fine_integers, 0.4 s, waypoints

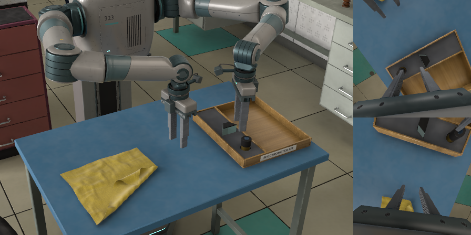R 605 -37 928, 1 1 -100, 99 10 1, 48. L 649 179 953, 1 0 -100, -92 38 -1, 55. Base. Camera 1785 -761 1893, -72 44 -54, 51 86 2
60537,-3706,92845,21027,23323,175,4839,64949,17862,95343,-17376,26064,-56,5465,0,0,0

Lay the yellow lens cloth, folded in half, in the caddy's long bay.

61875,-20869,91640,19734,24371,54,4839,56898,5193,91543,-22095,22249,8,5465,-17,8,-2
